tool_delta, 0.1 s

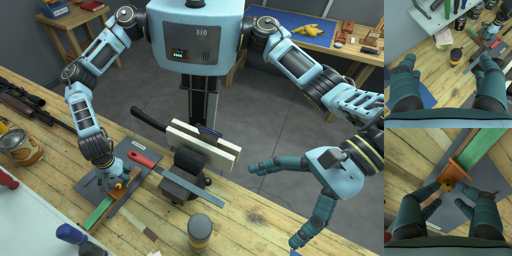R -272 689 322, 0 100 0, -99 0 -16, 26, tips 19 -21 131, 19 21 131, -19 21 131, -19 -21 131. L 152 365 130, -71 67 -22, -31 0 95, 112, tips 19 66 131, 19 -66 131, -19 -66 131, -19 66 131. Base. Camera 753, 0 77 64, 100 0 0

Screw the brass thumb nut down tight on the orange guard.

R504511502500500426501t500499500i500500500m500500500r500500500 L500500500m500500500r500500500 B500500500
